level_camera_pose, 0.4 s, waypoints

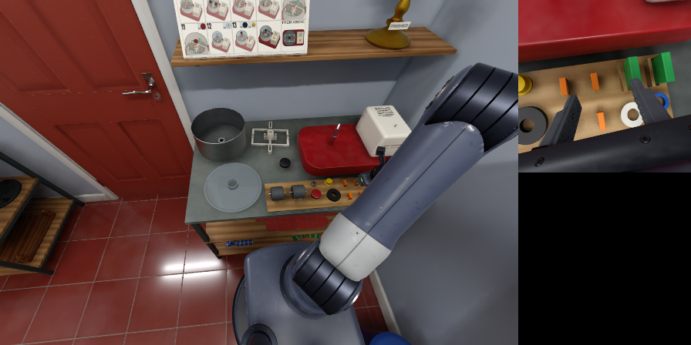R 434 674 441, 15 87 48, 95 -26 17, 61. Base. Camera 773, 0 82 57, 100 0 0
R609668360515587548595474517061 B500500500

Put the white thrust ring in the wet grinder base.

R620674355520585549595494471061
